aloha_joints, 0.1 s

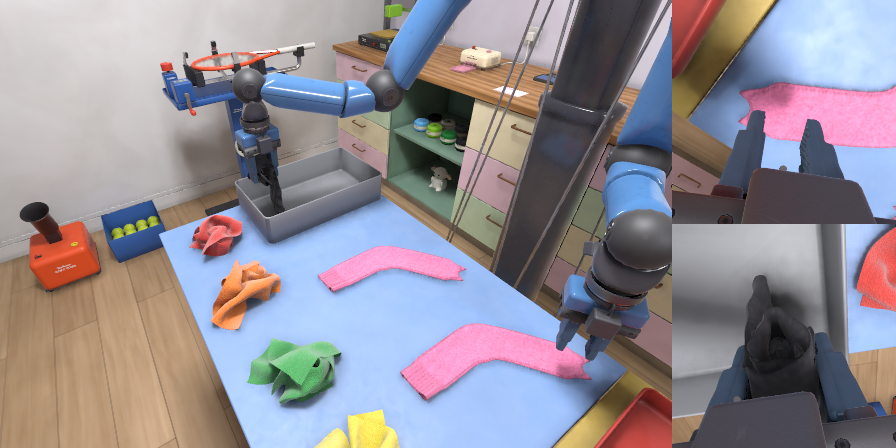R joints 21 26 79 0 -104 -111, 554 -400 130, 1 0 -100, 100 0 1, 47. L joints 22 -10 115 0 -104 8, 347 321 77, 0 0 -100, 50 -87 0, 31. Torso joints 757. Base. Camera 850 402 607, -42 -66 -62, -83 56 -3
[0.377, -0.183, 2.005, 0.000, -1.823, 0.145, 0.33, 0.370, 0.447, 1.377, -0.002, -1.816, -1.939, 0.50, 0.757, 0.000, 0.000, 0.000]

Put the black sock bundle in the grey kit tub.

[0.377, -0.182, 2.005, 0.000, -1.823, 0.145, 0.33, 0.371, 0.452, 1.370, -0.002, -1.816, -1.940, 0.39, 0.757, 0.000, 0.000, 0.000]
